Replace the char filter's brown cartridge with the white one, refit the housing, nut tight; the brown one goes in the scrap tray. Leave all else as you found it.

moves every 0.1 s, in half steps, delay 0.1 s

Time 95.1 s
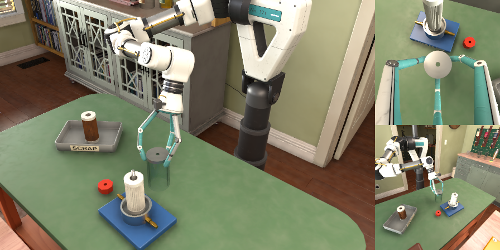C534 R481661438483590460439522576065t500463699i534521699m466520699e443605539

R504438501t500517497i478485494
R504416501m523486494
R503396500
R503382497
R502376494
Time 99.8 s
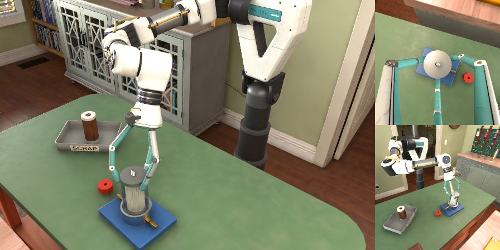C534 R469650404483590460437522575065t500461699i535519699m467519699e449597515

R504502501t500501500i500500501m500500501
R504500501t500499500i501500500m499501500
R504498501t500499500i501500500m499500500
R503494503t500498500i501501500m498500500
R505484504t500498500i501501500m498501500
R505462504t500497500i502501500m498501500
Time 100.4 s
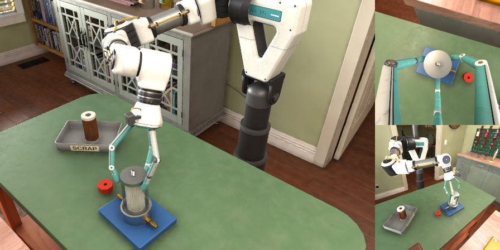C534 R469649404484590460437522575071t500458699i538520699m465521699e449597515

R504436501502500501500t500498500i501501500
R500410503502498501500m498501500
R495398506506492502500i500501500e496454489
R484418515512482505500
R475450523518470507500t500499501m499500500
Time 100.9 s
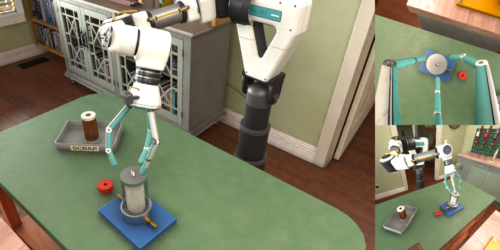C534 R468633405484591462434519573075t500456699i538522699m462522699e448588513

R465482528522464508500
R460496532523460507500
R460502532522460505500
R462506533522460505500
R462508533523460504500
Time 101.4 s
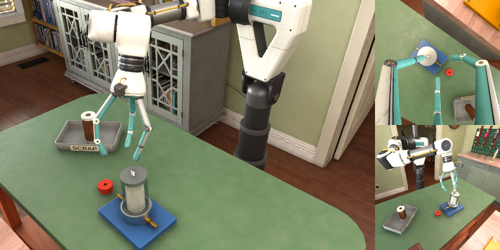C534 R460632412489596473415505553076t500455700i538522699m462522699e446584515

R462508533521460503500
R463510531521458503500
R463512531520458501500
R462520533520458501500
R460528532520458498500
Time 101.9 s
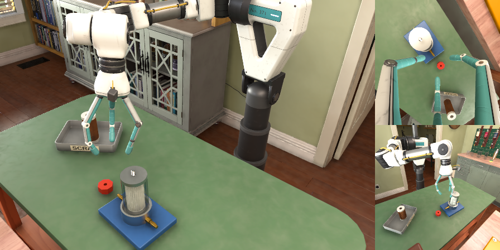C534 R452635420494599485403498525076t500455700i538522699m462522699e445582517

R460544532520458498500
R463560531518458497500
R467584530517462496500
R472602524514466496500
R480612517510476498500
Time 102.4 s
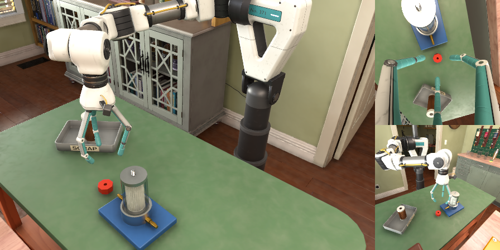C534 R444649427499600497400499496076t500455700i538522699m462522699e445586518

R488608511506484500500
R495590506
R500570503
R503542503
hold
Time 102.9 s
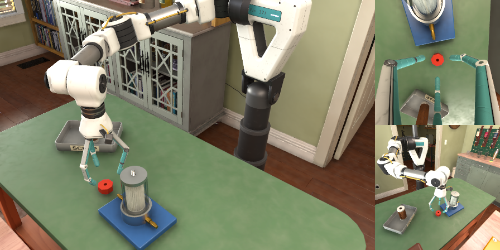C534 R442668429500600500401500489076t500455700i538522699m462522699e446594518

hold
R503498500
hold
R503500500t500503500i498499500m502499500
R504512498t500505500i496498500m504498500
R504528498t500505500i496498500
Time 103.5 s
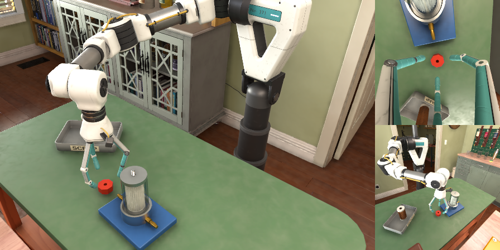C534 R442669429500600500401500489073t500457700i538521699m463521699e446595518

R504540498t500505500i496498500m504498500
R503544500t500505500i496498500m504498500
R504540501t500505500i496498500m504498500
R504532501t500506500i496498500m504498500
R503518500t500506500i496498500m504497500
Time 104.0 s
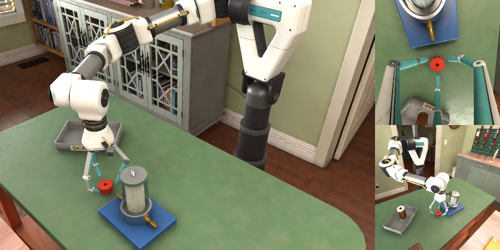C534 R442677428500600500401500489060t500465700i532518699m468518699e447598518

Rt500506500i496498500m504497500
R503500500t500506500i496498500m504497500
Rt500506500i496498500m504498500
Rt500506500i496497500m504498500
R503498500t500506500i496497500m504498500
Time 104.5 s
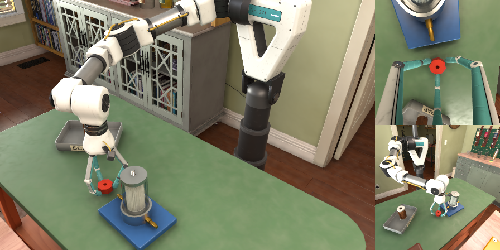C534 R442679428500600500401500489043t500475700i525515699m475515699e448599518

Rt500500499i500499500m499500500
R503496500t500505498i495497498m506496498
R504482501t500509497i489494497m511493497
R504462501t500511497i488493496m513492496
R503434500t500509498i490494498m511493497
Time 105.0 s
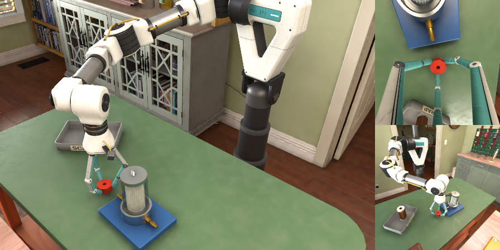C534 R442678428500600500401500489040t500477699i524514699m476515699e448599518

R503410500t500508498i491495498m510493497
R503390500
R506376500503498500500
R510370495503494500500
R518370489501488498500
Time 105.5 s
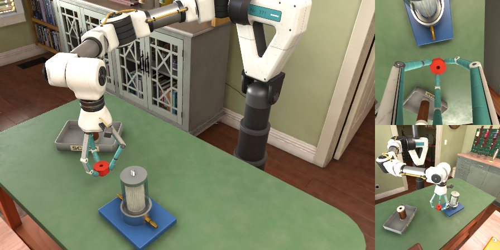C534 R442658428500600500401500489040t500478699i523514699m475515699e446591518

R525380480500476500500
R535396472500466500500
R541420464500458500500
R545442459500454500500
R546460458502454501500
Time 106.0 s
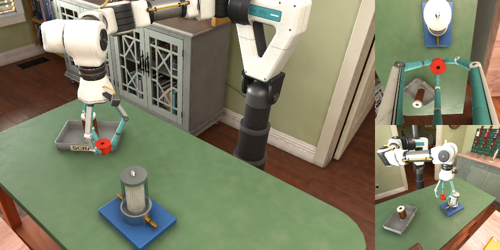C534 R447636423500600500405500468040t500478699i523514699m475515699e447579512

R545470459502454501500
R546478461500454500500
R545484459500454500500
R544490461500454500500
R545496459500454500500
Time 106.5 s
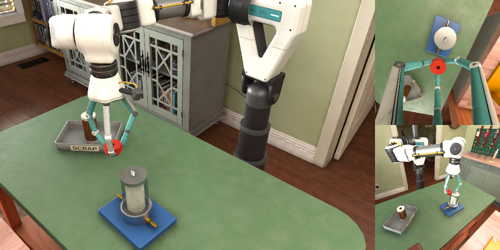C534 R457631413500600501424500436040t500478699i523514699m475515699e454574501

R546500461500454500500
R546502461499454502500
R541502464499458502500
R538502467499462502500
R530502473500470500500
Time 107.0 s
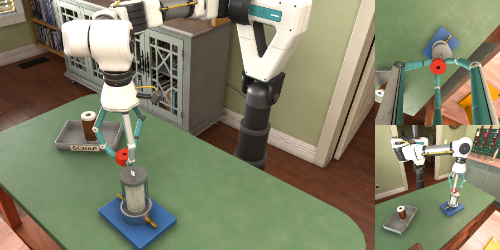C534 R465631406500600500446500416040t500478699i523514699m475515699e459573494

R525502480500476500500
R516500487
R510498495498492499500
hold
Rt500507498i491493497m511494497
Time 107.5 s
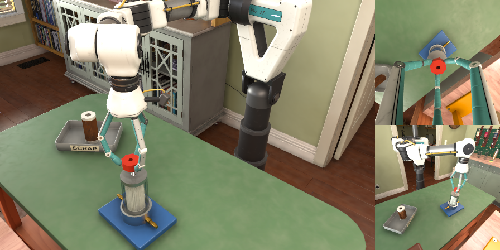C534 R469632402500600500458500409040t500478699i523514699m475515699e462573491

hold
R504498501
R505502504
R508506506e499512502
R506510505i490495497e499516502
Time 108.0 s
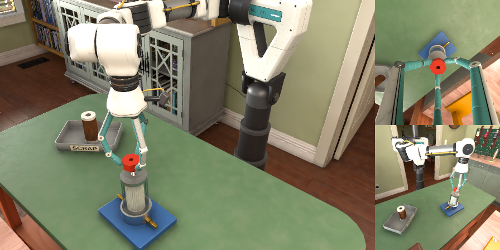C534 R469632403500600500458500409040t500477699i524513699m476515699e462573491

R505512504
R503514503
R504512501
R504510501
R504510501
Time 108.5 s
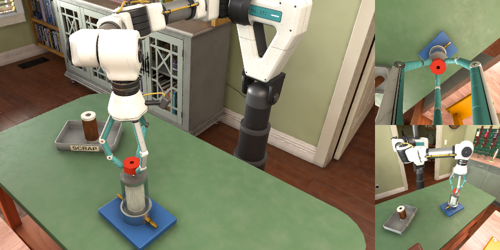C534 R469635403500600500458500409040t500477699i523514699m476515699e461576492

R504508501502500501500
R503504500502502501500t500508499i489494497m511492497
R503504500502508501500t500509498i487493496m513491496
R503504500500518500500t500510498i486492496m514490496
R503504500500536500500
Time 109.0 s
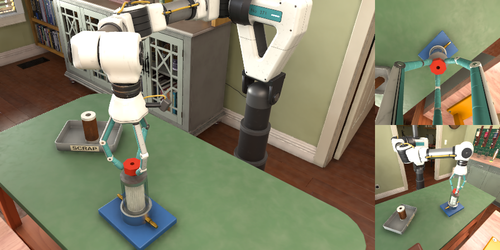C534 R469636403500600500455500411039t500477699i523514699m476515699e462576491

R503504500500558500500m514490496
R504504498500590500500
R504504498500618500500
R504504498500636500500
R504504498500642500500
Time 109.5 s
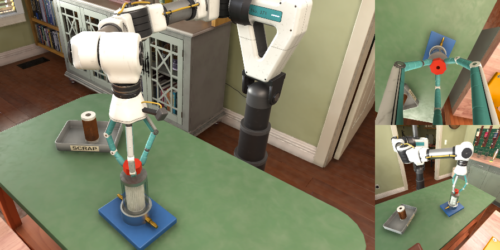C534 R469636403500600500410500456039t500478699i523514699m476515699e462577491

R503504497500644500500
R501504498500644500500
R501504498500644500500e505514494
R501504498502644501500
R500504500502644501500
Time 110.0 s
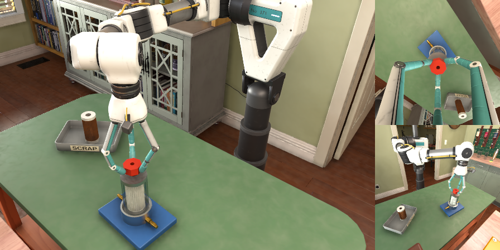C534 R469636402500600500417500555039t500477699i523513699m476515699e463578490

R500504500502644501500
R500504500499644502500i486494496m513489496
R500504503499644502500
R500504503500644500500
R500504503500644500500
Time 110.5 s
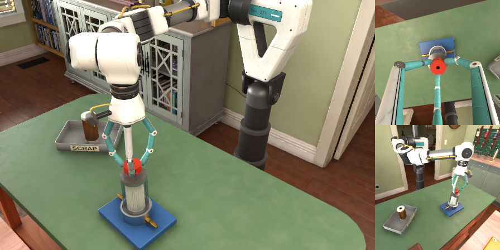C534 R468636402500600500506500600039t500477699i523514698m476514699e463579490

R502504501500644500500e504520498
R503504503502644501500
R503504503502644501500
R503504503502644501500
R505504504500644500500
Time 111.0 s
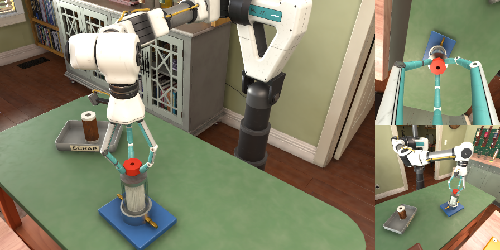C534 R468636403500600500589500545039t500477699i523514698m476514699e463582490

R505504504500644500500
R505504504500644500500
R505504504500644500500
R506504502500644500500i488493497
R506504502500642500500
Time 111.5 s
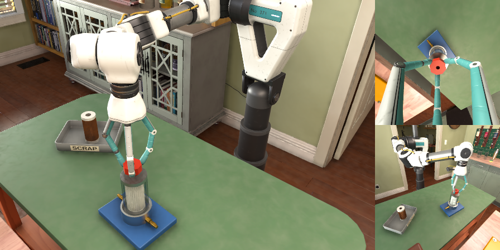C534 R468636403500600499584500446039t500477699i523514698m476514699e463584491

R504504501500622500500
R504504501503596500500
R504504501501558498500e507514495
hold
R503504503500510500500
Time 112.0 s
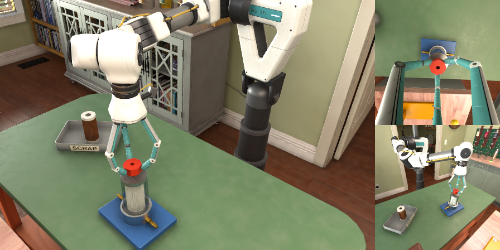C534 R469636403500600500537500407039t500477699i523514698m476514699e464586490

hold
hold
Rt500508498i491494498m511493497
R502504501500498500500t500503499i497498499m504498499
R502504501500492500500t500499500i501500500m499500500
R503504500502480501500t500499500i501501500m499500500
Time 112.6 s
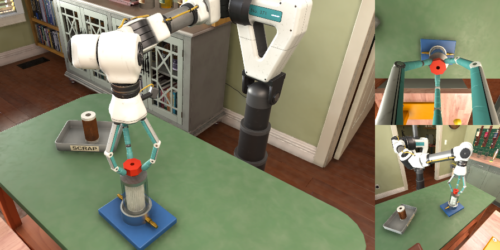C534 R469636403500600500536500407041t500477699i524514699m475515699e464587490

R503502500502446501500t500498500i501501500m498501500
R503500500502406501500t500497500i502501500m498501500
R504498501500376500500t500492500i505502500m495503500
R503498503500364500500t500490500m496502500
R504498501500360500500t500493500m499501500
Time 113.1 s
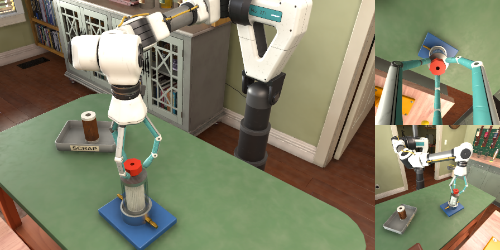C534 R469637403500600500585500447054t500468699i529517699m470517699e463585490

R504498501500358500500t500498500i501500501
R503496500500358500500t500501500i500500501
R503496500500358500500
R503496500500358500500
R504498501500356500500
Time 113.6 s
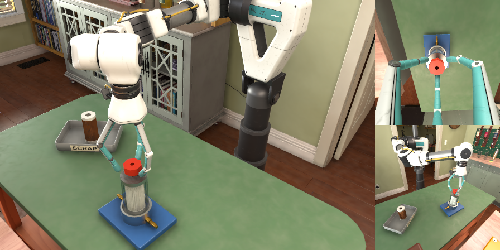C534 R469637403500600500589500546055t500466699i529517700m470517699e462582491

R504498501500356500500e500498500
R504498501500358500500
R504498501500358500500
R503498500500358500500
R503496500500358500500
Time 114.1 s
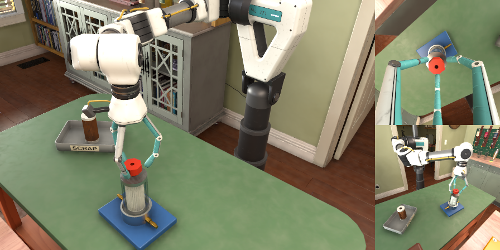C534 R469637403500600500504500600055t500466699i529517700m470517699e462581491

R502498501502358501500
R504498501500358500500
R504498501500356500500
R503496500500356500500
R503496500500356500500
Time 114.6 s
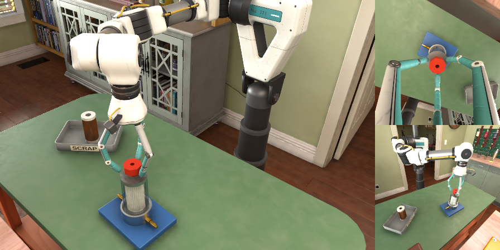C534 R469637403500600500422500563055t500466699i529517700m470517699e462579491

R503498500500358500500
R504498501500358500500
R504498501500358500500
R504498501500358500500e501504498
R503496500500360500500
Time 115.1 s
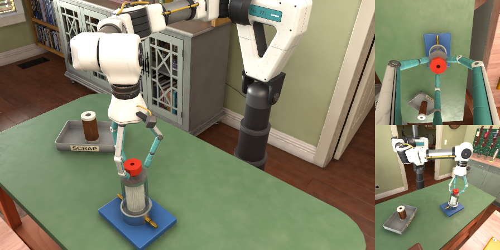C534 R469637403500600500407500464055t500466699i529517700m470517699e461577492

R504498501500368500500
R503498500500408500500
R504498501500450500500
hold
hold
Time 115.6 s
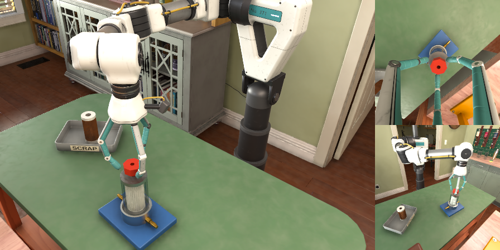C534 R469637403500600500454500411055t500466699i529517700m470517699e461577492

hold
R503498500t500503500i498499500m502499500
R503498500502502501500t500505500i496497500m504498500
R503498497t500505500i496497500
R503498497500502500500t500505500i496498500m503498500
R504498498500504500500t500505500i495498500m503498501
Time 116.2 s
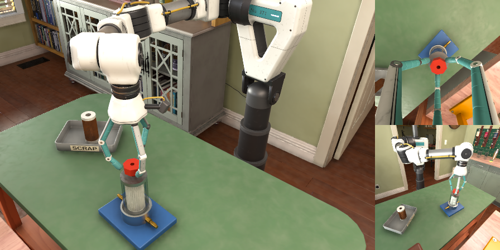C534 R469637403500600500453500412046t500471699i526515700m474515699e462577491

R503498500500514500500t500505500i495498500m503498501
R503498500500552500500t500500501i499500500m504498500
R503498500500594500500t500503499i495498498
R503498500500626500500t500508497i488494496m510493496
R504498501499638502500t500511497i486493496m512492496
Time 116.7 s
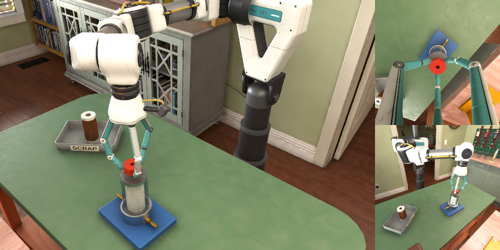C534 R469637403500600500426500432041t500475700i524513699m477514700e462577491

R504498501499642502500
R504496501499642502500t500511497i485493496m512491496
R503498503500642500500t500513496i484492495m514490495
R503498503500642500500t500514496i482491495m515488495
R503498503500644500500e504512495
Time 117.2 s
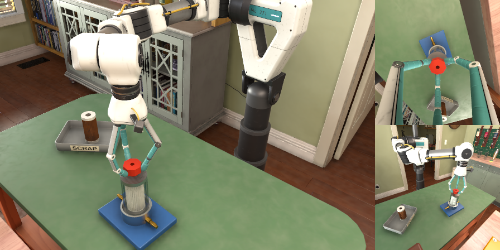C534 R469637403500600500404500528039t500476699i523513699m478514699e462578491

R503496503500644500500
R503496503500644500500
R504496501500642500500
R504496501502642501500
R504496501502642501500
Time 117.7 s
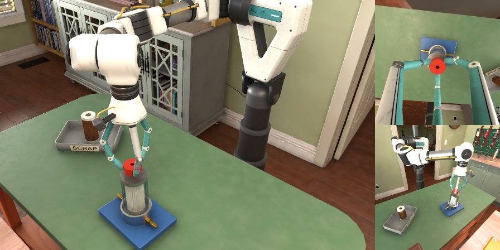C534 R469637403500600500476500597038t500475699i522513699m477513699e462580491

R504498501500642500500
R504498501499642502500
R503496503499644502500e504512495
R504496501502644501500
R504498501500644500500i484490495
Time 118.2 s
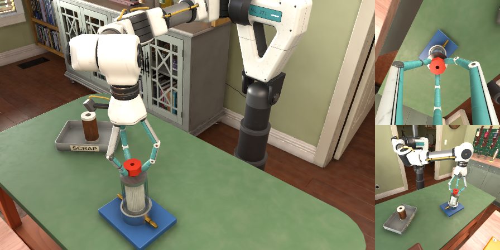C534 R468637403500600500564500577038t500475699i522513699m477513699e463581491

R504498501500642500500t500512497i487491496m513491496
R504496501499642502500t500509498i490493497m510492497
R504498501500642500500
R504498501500642500500t500511497i488492496m512490496e507514495
R504498501500644500500t500510498i489493497m510491497
